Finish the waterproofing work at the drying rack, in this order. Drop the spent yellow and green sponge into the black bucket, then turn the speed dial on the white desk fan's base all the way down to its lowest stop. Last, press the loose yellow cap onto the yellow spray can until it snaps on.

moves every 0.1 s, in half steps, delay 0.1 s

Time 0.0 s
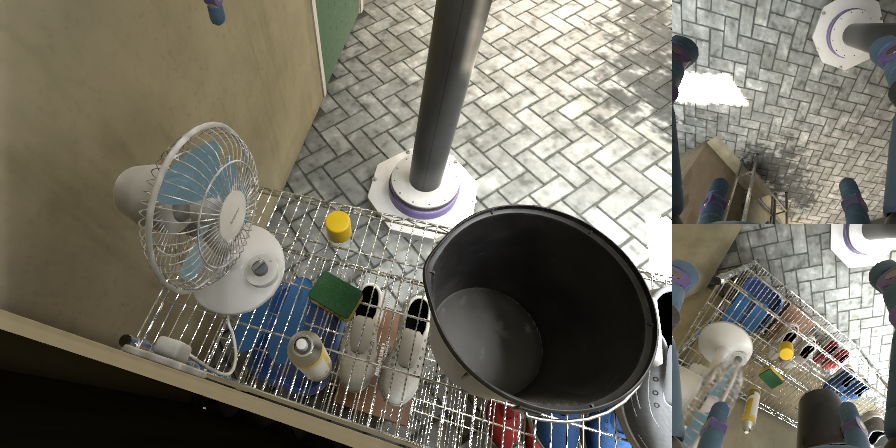C560 R463579410500600500592500461195t500390679i609500679m500609679r391500679 L670579435500600500400500498196t500610679i610500679m500390679r390500679

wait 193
R507508486497496498500
R517516471493490496500
R529526449489484491500
R537536433484480487500
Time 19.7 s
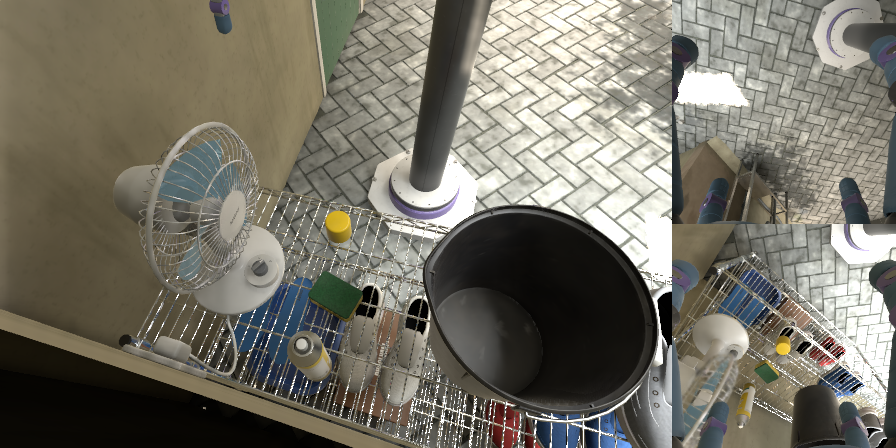C560 R465581406502600497594497466195t500390679i609500679m500609679r391500679 L670579435500600500400500498196t500610679i610500679m500390679r390500679

R543544421481476485500
R548548417478474486500
R553552415477476485500
R553554415474476485500
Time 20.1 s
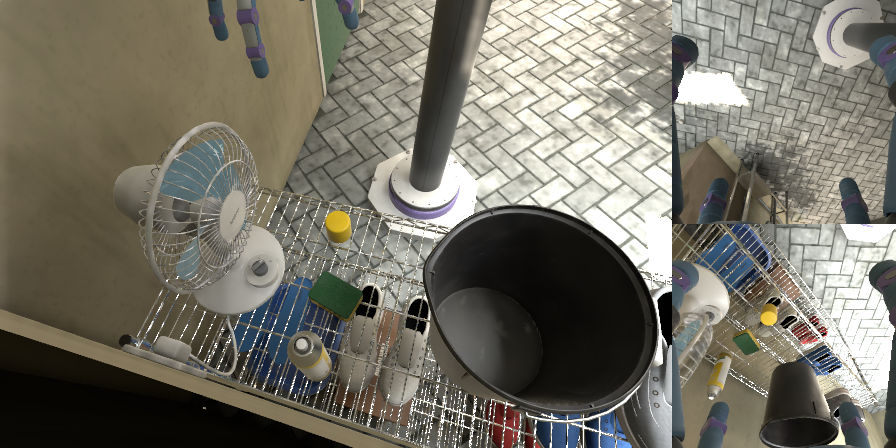C560 R476592387515598485597483486195t500390679i609500679m500609679r391500679 L670579435500600500400500498196t500610679i610500679m500390679r390500679

R556554419471476486500
R560556424471476486500
R560558432468478486500
R557560435467480488500t500506500i494500500m500494500r506500500
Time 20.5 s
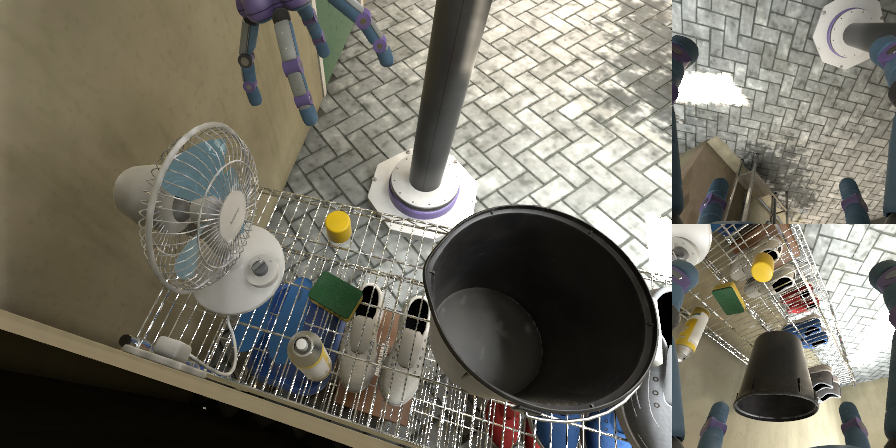C560 R487603372527592472596474505195t500390679i609500679m500609679r391500679 L670579435500600500400500498196t500610679i610500679m500390679r390500679

R556564441463482490500t500512500i488500500m500488500r512500500
R551570448463484495500t500511500i489500500m500489500r511500500
R539578456461490501500t500503501i497500501m500497501r503500501
R529580464461496505500t500511502i480500503m500480503r520500503
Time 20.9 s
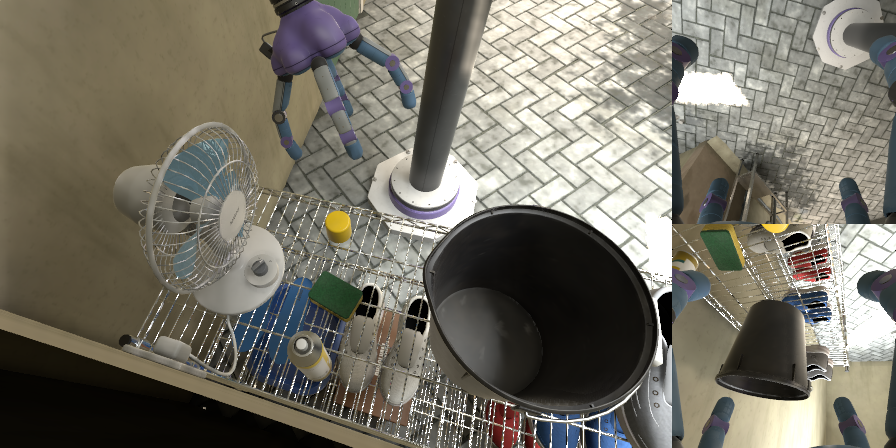C560 R499618358535581452593474525177t500402679i598500679m500598679r402500679 L670579435500600500400500498196t500610679i610500679m500390679r390500679

R523572477463500505500t500499499i498500499m500498499r502500499
R518560488468500505500t500500498
R518552498468500505500t500501499i498500499m500498499r502500499
R519548508465500506500t500501500i503500499m500503499r497500499
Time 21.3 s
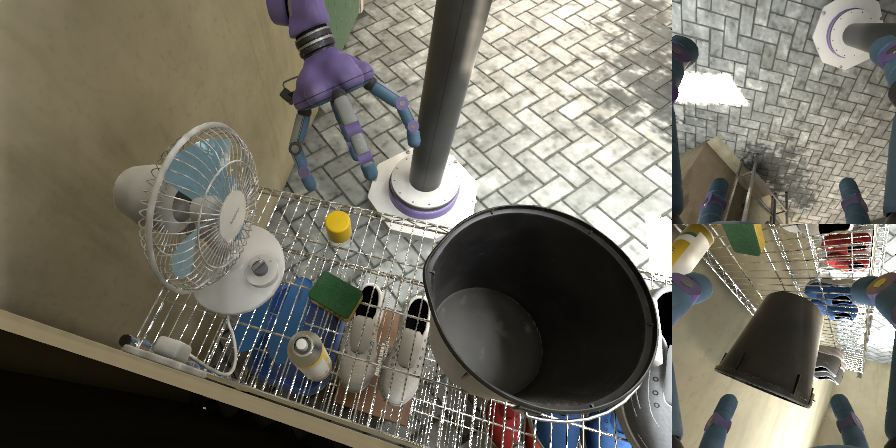C560 R503630354533570437594483531171t500403679i594500679m500594679r406500679 L670579435500600500400500498196t500610679i610500679m500390679r390500679

R511544517464500507500
R498532525466498511500i505500499
R486524529474500514500
R478520529483500515500
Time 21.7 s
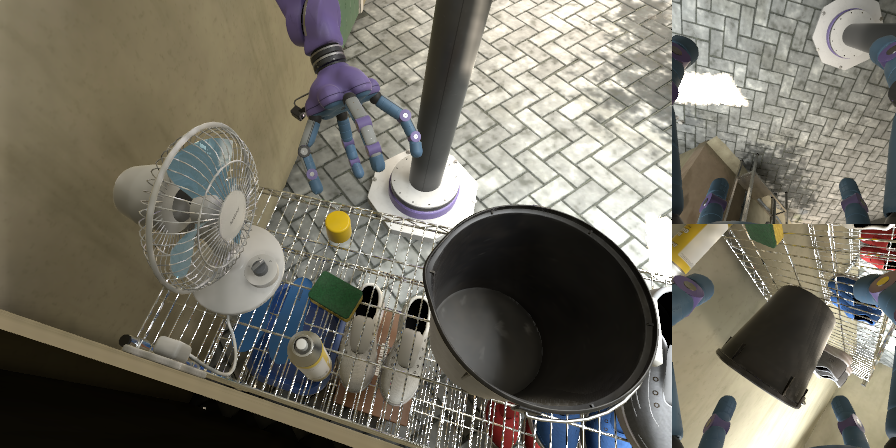C560 R504637358529555422594498534170t500405679i595500679m500595679r405500679 L670579435500600500400500498196t500610679i610500679m500390679r390500679

R478522526488500514500m500501500r499500500
R480522523491498511500
R481524521491498506500
R483524518491500503500
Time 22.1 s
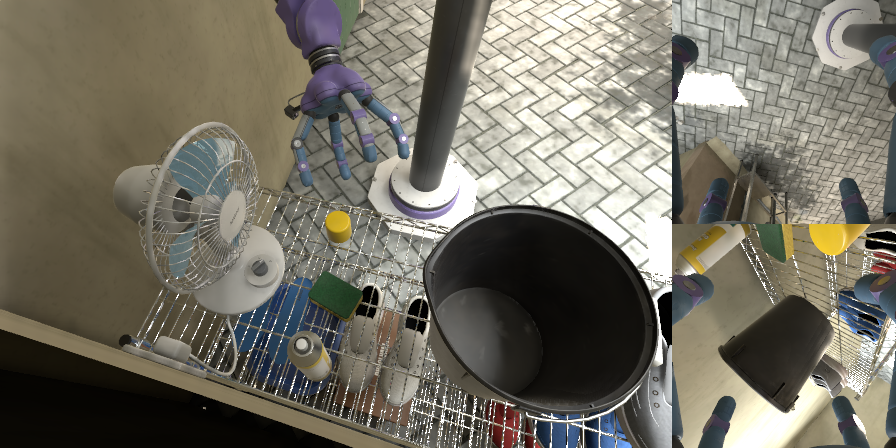C560 R499643363525549417593510534171t500405679i595500679m500596679r404500679 L670579435500600500400500498196t500610679i610500679m500390679r390500679

R487522516489502502500
R488522514487504501500
R487522513487504501500
R487522513487506501500
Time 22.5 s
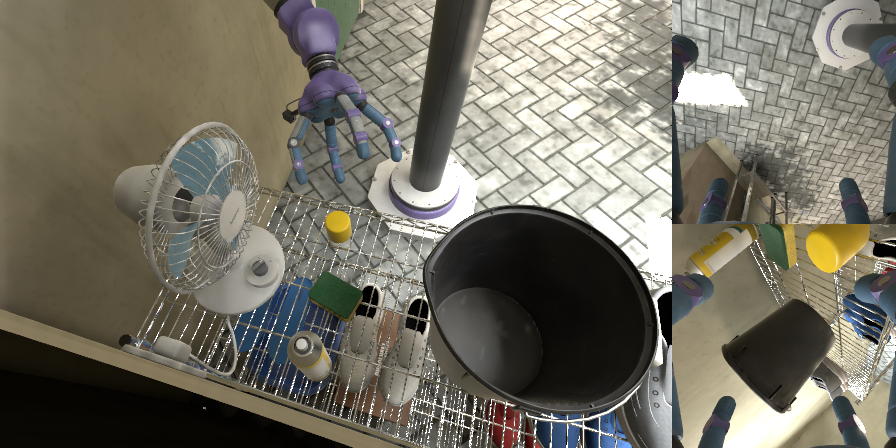C560 R496647366522542412594514531171t500405679i595500679m500596679r404500679 L670579435500600500400500498196t500610679i610500679m500390679r390500679

R490520512489508502500
R491520513489510502500
R493518510489512505500
R497518508493514507500
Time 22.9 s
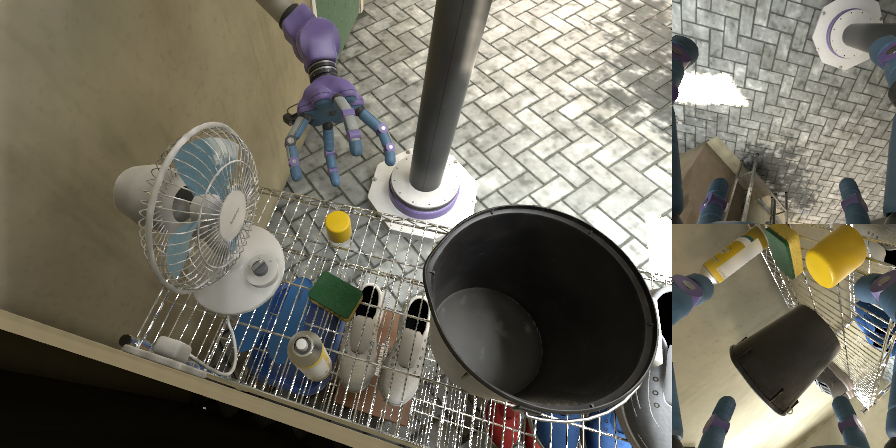C560 R493651369517536408595518524171t500405679i595500679m500596679r404500679 L670579435500600500400500498196t500610679i610500679m500390679r390500679

R506518509493514510500
R511516509494514513500
R510512507497516515500
R511506502501516517500
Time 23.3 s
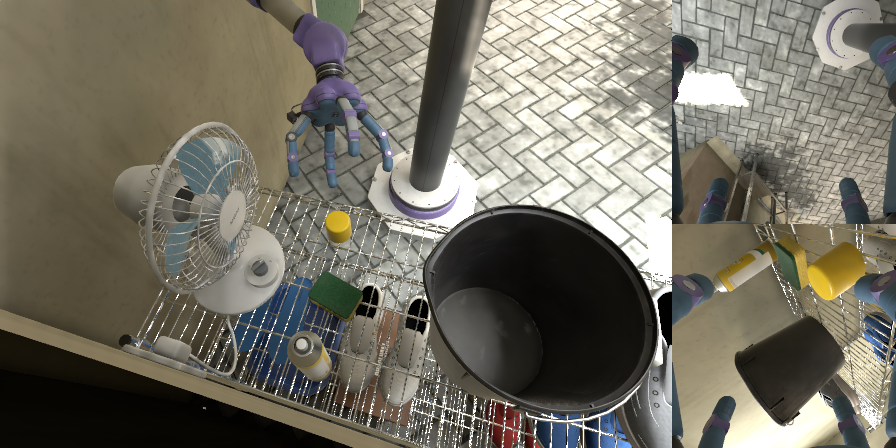C560 R492653370508534406596524517171t500405679i595500679m500596679r404500679 L670579435500600500400500498196t500610679i610500679m500390679r390500679

R510496492506514521500
R511486483511510524500
R510480473515506524500
R504478454520504525500
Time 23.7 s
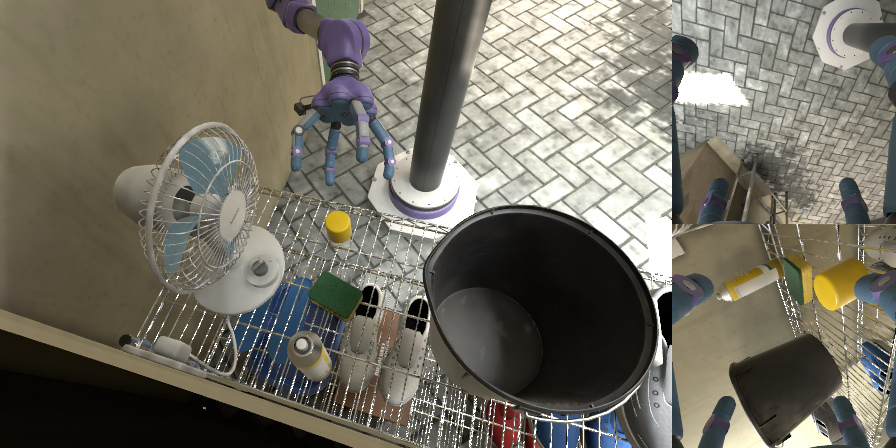C560 R494651367494540408591540511171t500405679i595500679m500596679r404500679 L670579435500600500400500498196t500610679i610500679m500390679r390500679

R497478436522504524500
R491484415523506520500
R484494401522508514500
R482502392519510510500
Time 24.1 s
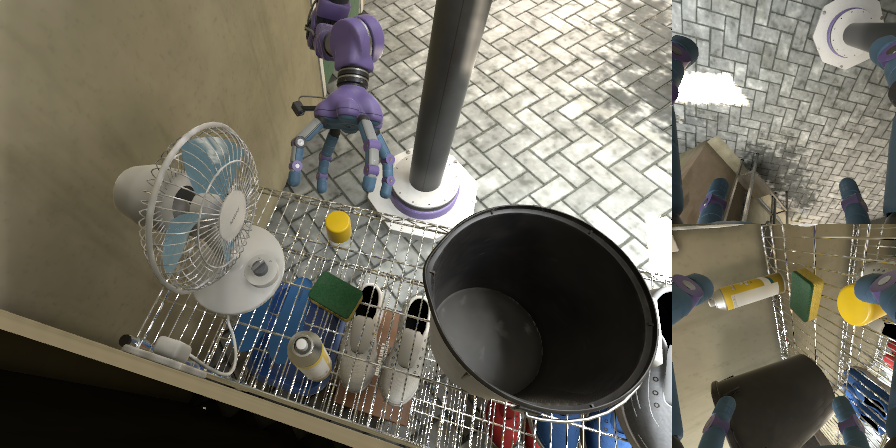C560 R493648353485551415585550515171t500405679i595500679m500596679r404500679 L670579435500600500400500498196t500610679i610500679m500390679r390500679

R483510391519514508500
R489514390518514505500
R497516388517514504500
R502518396514512504500
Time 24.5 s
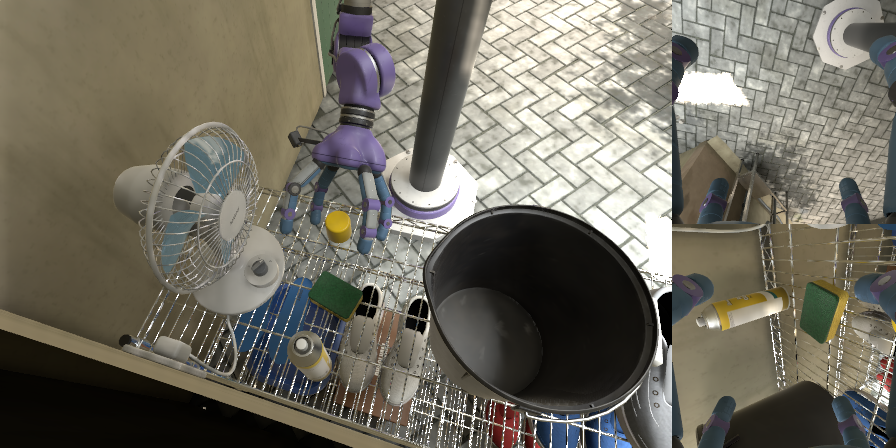C560 R490651327476563426584551516171t500405679i595500679m500596679r404500679 L670579435500600500400500498196t500610679i610500679m500390679r390500679

R507518406511512505500
R500520431508508506500
R495522456505506503500
R490518482
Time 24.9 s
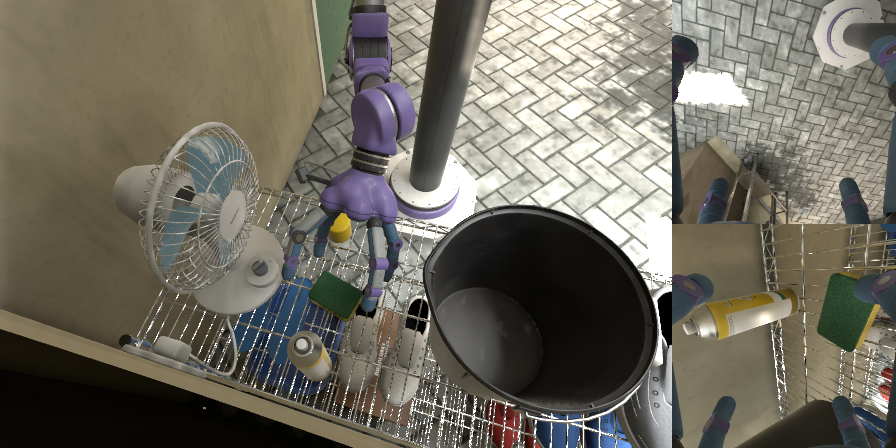C560 R491655312471567432584552516171t500405679i595500679m500596679r404500679 L670579435500600500400500498196t500610679i610500679m500390679r390500679

R492508494
hold
hold
hold
